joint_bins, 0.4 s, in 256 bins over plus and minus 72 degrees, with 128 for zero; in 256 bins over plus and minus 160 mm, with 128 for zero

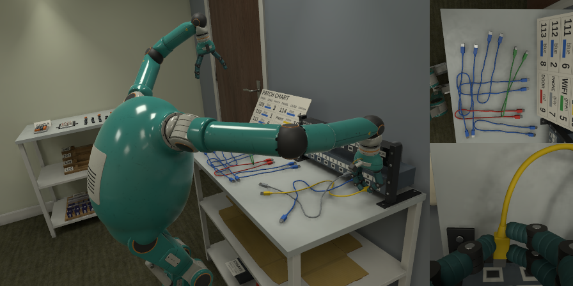R joints 66 86 -49 65 99 -76 -91, 536 -564 859, 15 8 -99, 7 99 9, 6, tips 0 -12 144, 12 11 146, -12 11 146. L joints 147 71 -80 92 -64 111 40, 457 206 1234, 18 5 -98, 95 -27 15, 126, tips 0 75 145, 12 -74 147, -12 -74 147. Torso joints 423. Base. Camera -347 -1053 1413, 49 80 -35, 82 -56 -11

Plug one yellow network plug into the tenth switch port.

129 127 128 126 127 128 127 0 128 121 134 128 134 132 128 134 132 128 128 128 128 128 128 128 255 128 128 128 128 128 128 128 128 128 128 128 128 128
